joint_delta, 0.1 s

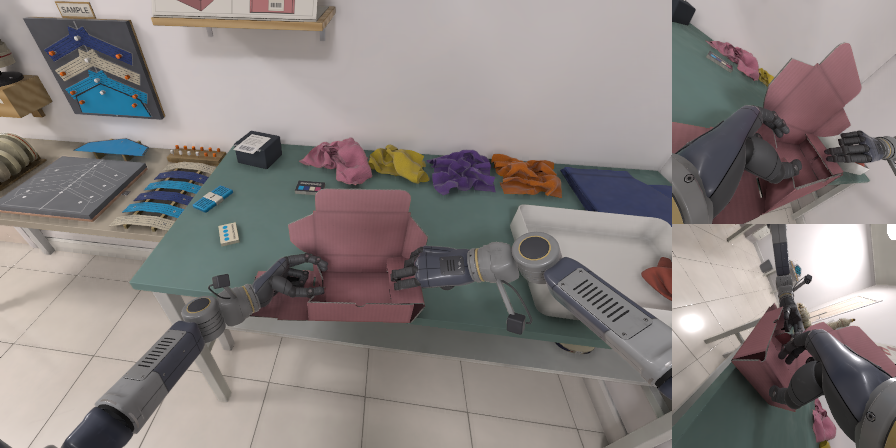R joints 45 65 -88 71 121 -54 -106, 559 -84 871, 41 36 -84, -26 93 27, 44, tips 15 17 124, 23 76 125, 6 76 126, -10 40 66, -21 39 60. L joints 64 33 -82 68 136 -43 -27, 549 108 865, 6 -99 -12, -99 -5 -10, 47, tips 20 -18 125, 24 -79 125, 9 -80 125, -10 -41 65, -21 -40 58. Torso joints 553. Base. Head 8 42. Camera 114 11 1421, 74 10 -67, 14 -99 0

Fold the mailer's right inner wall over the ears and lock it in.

R484544451551441582605499t500500500m500500500r500500500l500500500 L496500499491499501503503t495503500i500501500m497501500r500500500l500500500 T498 B500500500 E500500
